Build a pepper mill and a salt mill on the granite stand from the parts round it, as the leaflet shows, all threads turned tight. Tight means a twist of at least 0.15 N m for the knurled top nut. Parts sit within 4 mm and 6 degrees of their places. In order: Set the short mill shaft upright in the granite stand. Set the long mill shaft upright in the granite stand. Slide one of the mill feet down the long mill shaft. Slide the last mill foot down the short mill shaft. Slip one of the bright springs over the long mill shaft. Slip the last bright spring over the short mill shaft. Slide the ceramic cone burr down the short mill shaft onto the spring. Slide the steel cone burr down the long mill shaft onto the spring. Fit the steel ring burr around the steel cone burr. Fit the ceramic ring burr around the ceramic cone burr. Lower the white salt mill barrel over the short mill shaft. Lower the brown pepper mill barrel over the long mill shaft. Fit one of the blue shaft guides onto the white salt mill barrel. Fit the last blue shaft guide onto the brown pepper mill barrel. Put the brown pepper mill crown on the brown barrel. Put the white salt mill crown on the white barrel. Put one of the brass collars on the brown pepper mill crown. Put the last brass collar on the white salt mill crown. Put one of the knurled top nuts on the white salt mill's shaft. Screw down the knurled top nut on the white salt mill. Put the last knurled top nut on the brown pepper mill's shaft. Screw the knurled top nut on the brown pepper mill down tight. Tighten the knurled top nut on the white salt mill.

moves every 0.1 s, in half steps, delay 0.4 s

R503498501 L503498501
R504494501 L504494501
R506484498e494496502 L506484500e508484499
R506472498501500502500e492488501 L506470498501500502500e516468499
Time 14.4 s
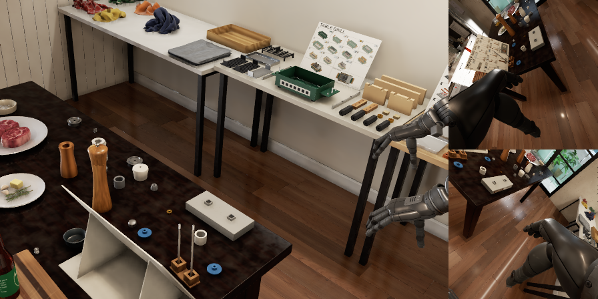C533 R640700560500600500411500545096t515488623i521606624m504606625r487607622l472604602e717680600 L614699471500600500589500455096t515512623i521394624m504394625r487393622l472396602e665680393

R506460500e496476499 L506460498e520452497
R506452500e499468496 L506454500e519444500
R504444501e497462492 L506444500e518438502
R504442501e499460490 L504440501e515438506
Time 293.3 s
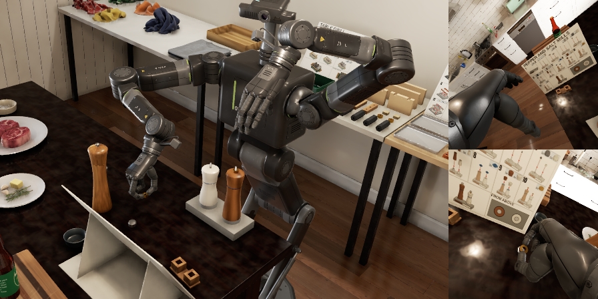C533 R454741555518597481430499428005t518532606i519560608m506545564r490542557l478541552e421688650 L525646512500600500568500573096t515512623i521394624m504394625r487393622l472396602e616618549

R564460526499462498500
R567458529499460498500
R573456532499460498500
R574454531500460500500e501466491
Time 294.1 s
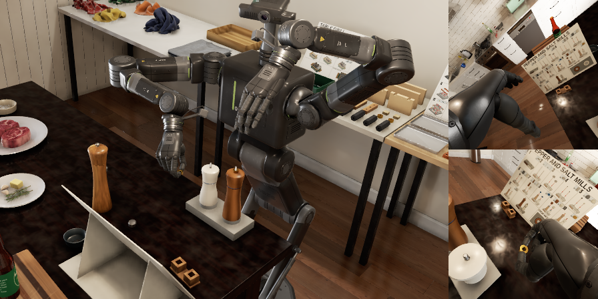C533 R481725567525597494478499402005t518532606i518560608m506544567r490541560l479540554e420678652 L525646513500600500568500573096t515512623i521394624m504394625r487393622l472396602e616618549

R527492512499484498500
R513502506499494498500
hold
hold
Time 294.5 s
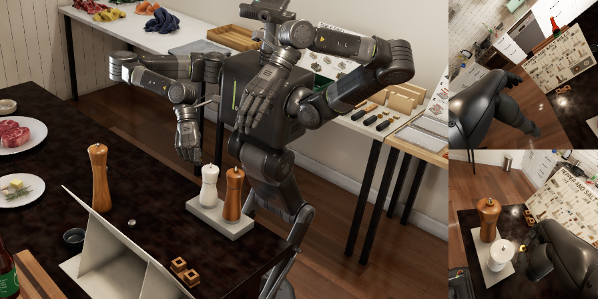C533 R493718572525597500501500400005t518532606i518560608m506544567r490541560l479540554e421674649 L526646512500600500568500573096t515512623i521394624m504394625r487393622l472396602e616618549

hold
R505498502
R513498502
R526500502
R530502502
R524510502
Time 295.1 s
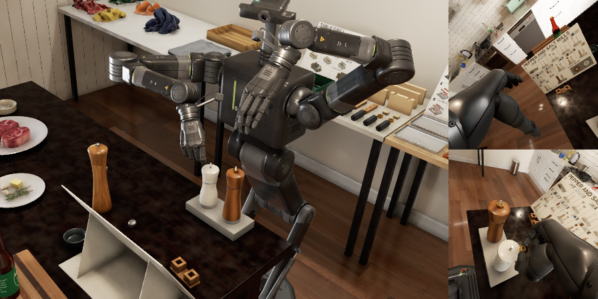C533 R495718572525597501506500400005t518532606i518560608m506544567r490541560l479540554e421674648 L526646512500600500568500573096t515512623i521394624m504394625r487393622l472396602e616618549

R509516501
R501516502
R497512503
hold
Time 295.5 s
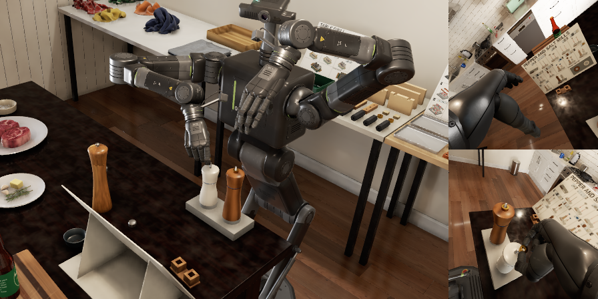C533 R500719573525597501506500400005t518532606i518560608m506544567r490541560l479540554e422675643 L526646512500600500568500573096t515512623i521394624m504394625r487393622l472396602e616618549

hold
hold
R500506500
R500514500
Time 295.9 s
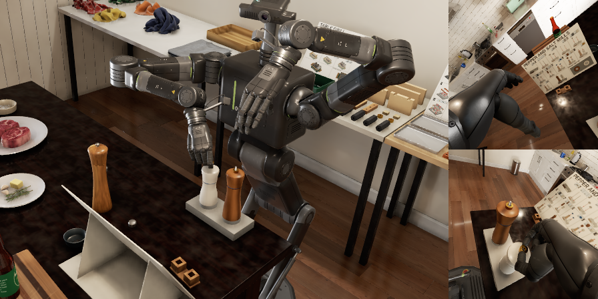C533 R501722572525597501506500400005t518532606i518560608m506544567r490541560l479540554e422676643 L526646512500600500568500573096t515512623i521394624m504394625r487393622l472396602e616618549

R501518502
R499516503
hold
hold
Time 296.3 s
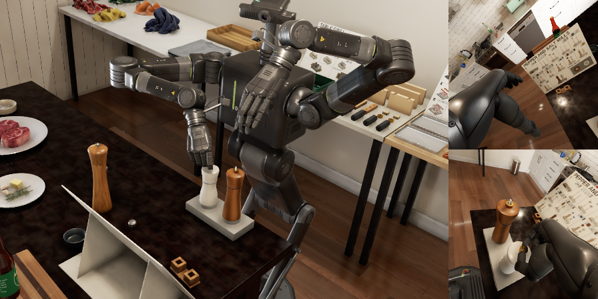C533 R501723572525597501506500400005t518532606i518560608m506544567r490541560l479540554e422677643 L526646512500600500568500573096t515512623i521394624m504394625r487393622l472396602e616618549

hold
Rt499500500i500498499
Rt500500499i500499500
Rt500499500i500501500
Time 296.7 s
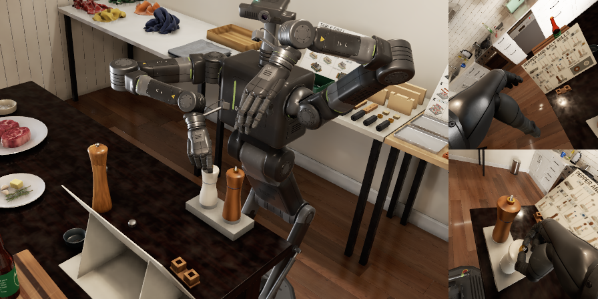C533 R501726572525597501506500400005t518532606i518560608m506544567r490541560l479540554e422679643 L526646512500600500568500573096t515512623i521394624m504394625r487393622l472396602e616618549

Rt500498500i500502500
Rt500497501i500503500
Rt500497500i499503500
Rt500493500i499508500m500500503r500500502l500500502
Rt499493500i499508500m500500505r500498503l500498503
Ri499507500m500500505r500498503
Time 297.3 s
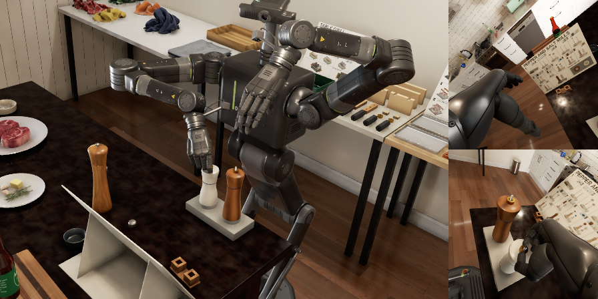C533 R501726572525597501506500400007t518531606i518561608m506544567r490541560l479540554e422679643 L526646512500600500568500573096t515512623i521394624m504394625r487393622l472396602e616618549

Rm500500504r500499503l500499503
R499496503t499500500i500500499r500501503l500500503
R494488502t500503500i501496499m500500499r500501501l500501501e498484505
R485476505m500500497r500501498l501501498
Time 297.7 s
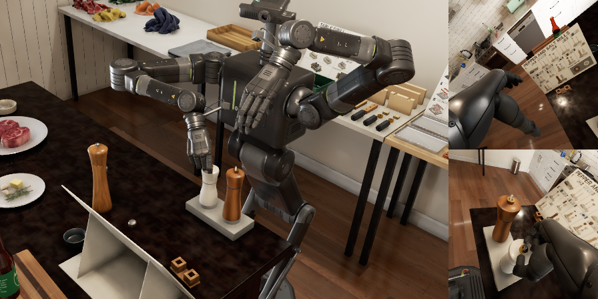C533 R501726572525597501505500400016t518524606i517568608m506544570r490541562l479540556e422679643 L526646512500600500568500573096t515512623i521394624m504394625r487393622l472396602e616618549

R472462510m500500497
R455458524i500500501m500500502r500500502l500500502
R434464542500502500500i500499501l500500502
R418472556t500503499i500497499m500500501r499500500l500500501
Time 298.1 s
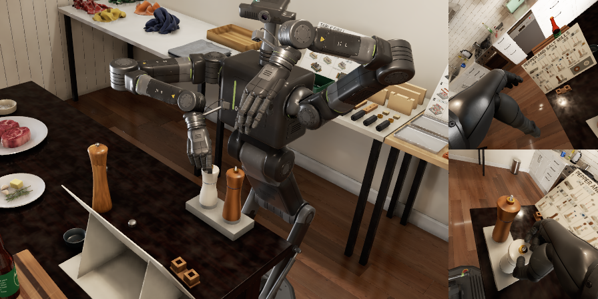C533 R500725572525597501505500400017t517524606i517568607m506544573r490540565l478539559e422677644 L526646512500600500568500573096t515512623i521394624m504394625r487393622l472396602e616619549

R407472562500504500500t500500501i500501500m500500501r500500501l500500501
R407472562t500499501r500500501e500496627
R410474563500502500500e511496623
R409474561500502500500e519500616
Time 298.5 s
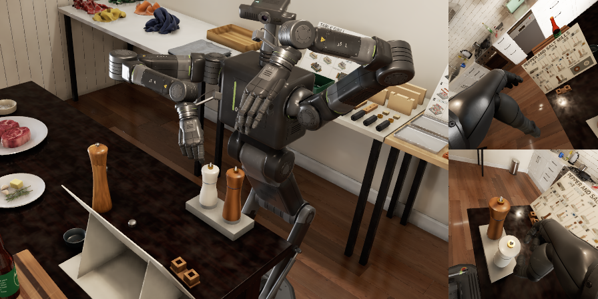C533 R490717578525597501505500400014t517526606i518567607m506544573r490540566l479539559e419674661 L526646512500600500568500573096t515512623i521394624m504394625r487393622l472396602e616619549

R409476561502504499500e525508608
R408470559e529502596
R409472561502502499500
R410472559501504502500
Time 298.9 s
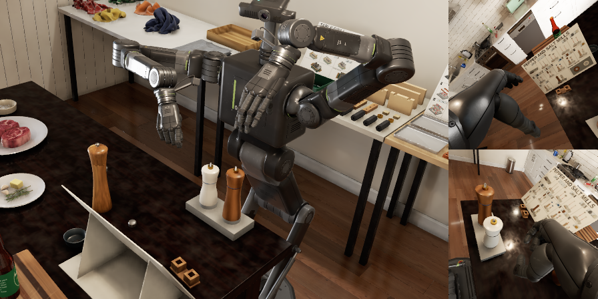C533 R471712591525597500503499400015t517526607i518568607m506544574r490540566l479539560e420674687 L525646513500600500568500573096t515512623i521394624m504394625r487393622l472396602e616618549

R409474561
R409474561502504499500
R408474559
R408472557500502500500
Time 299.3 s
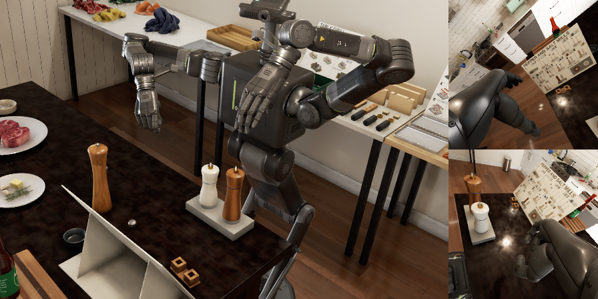C533 R453707603526597499500499400015t517526607i518568607m506544574r490540566l479539560e426675705 L525646513500600500568500573096t515512623i521394624m504394625r487393622l472396602e616618549

R408472559501502502500
R410472559
R412474558503502501500
R422476550500504500500
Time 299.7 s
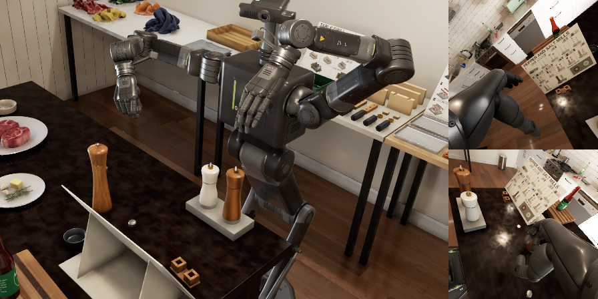C533 R434701615526597499498499400015t517526607i518568607m506544574r490540566l479539560e432676715 L525646513500600500568500573096t515512623i521394624m504394625r487393622l472396602e616618549

R434480542
R453486529
R471490519503500501500
R484494510
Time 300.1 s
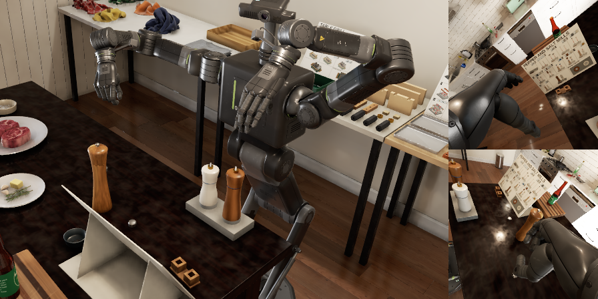C533 R415696628525597498496499400015t517526607i518568607m506544574r490540566l479539560e434676718 L525646513500600500568500573096t515512623i521394624m504394625r487393622l472396602e616618549

hold
R499498498
hold
hold
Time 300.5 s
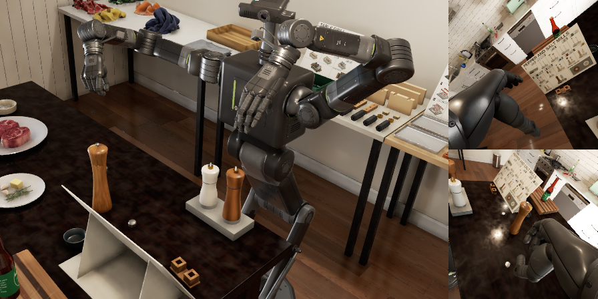C533 R407694634526597498495499400015t517526607i518568607m506544574r490540566l479539560e434676717 L525646513500600500568500573096t515512623i521394624m504394625r487393622l472396602e616618549

hold
hold
R502498495
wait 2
R501498497
hold
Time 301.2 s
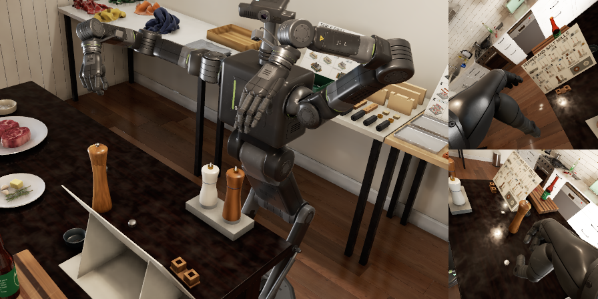C533 R406694634525597499495500400015t517526607i518568607m506544574r490540566l479539560e433676717 L525646513500600500568500573096t515512623i521394624m504394625r487393622l472396602e616618549

hold
L503500497
L508500493501498502500
L519498487501496502500
L531498481501494504500
L544502474502492506500e534518505
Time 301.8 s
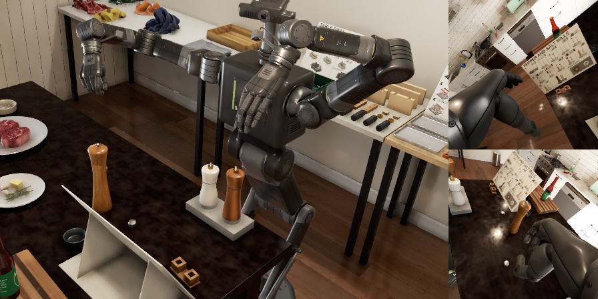C533 R406693633525597499495500400015t517526607i518568607m506544574r490540566l479539560e433676717 L525646513500600500568500573096t515512623i521394624m504394625r487393622l472396602e616618549

L555506470503490508500e543524508
L565508467503488508500e549534506
L572514464503488509500e554544502
L575524461506488511500e559554500
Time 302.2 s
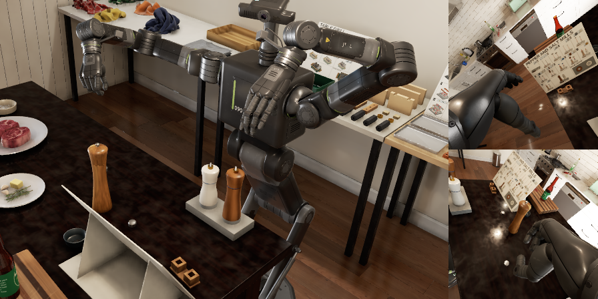C533 R406694633525597498495500400015t517526607i518568607m506544574r490540566l479539560e433676717 L529646510498600500566501575096t515512623i521394624m504394625r487393622l472396602e619620549

L575532461506490513500e559562499
L568544466509492514500e556572495
L560554471511494513500e550580491
L545562476513498512500e541586484
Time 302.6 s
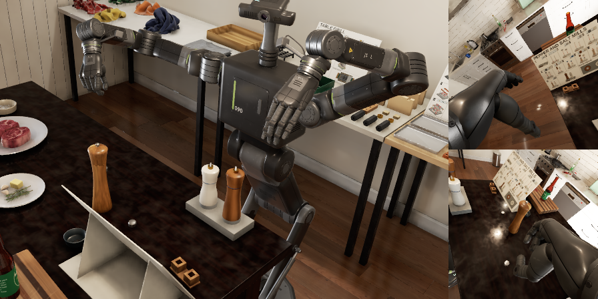C533 R406693633525597498495500400015t517526607i518568607m506544574r490540566l479539560e433676716 L544649503490599503559504581096t515512623i521394624m504394625r487393622l472396602e632629550

L528570482513502512500e530592477
L507576489515508514500
L485576499515514512500e507596466
L464574506512518511500e489592457
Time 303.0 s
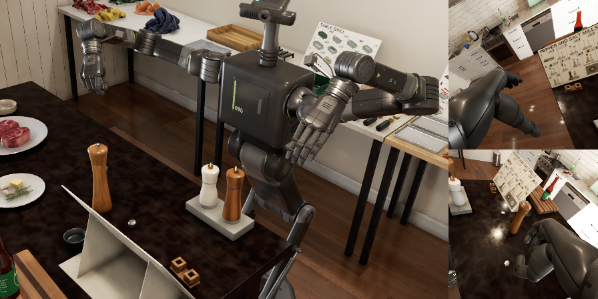C533 R406693633525597498495500400015t517526607i518568607m506544574r490540566l479539560e433676716 L555658498481598508555504584096t515512623i521394624m504394625r487393622l472396602e640641549

L442570516509522507500e477586451
L424560526506528506500e459580444
Re500500500 L412550539501532504500e446570443
Re500504500 L404540548499534503500e435556442
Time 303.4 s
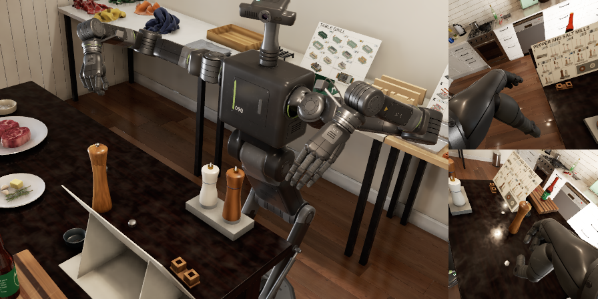C533 R407693633525597498495500400015t517526607i518568607m506544574r490540566l479539560e433676717 L556673497472594519560501580096t515512623i521394624m504394625r487393622l472396602e644661543

L397528557494538500500e426540441
L399518563491538499500e420522445
L405512569486538496500e419510450
L413506573483536495500e419494456
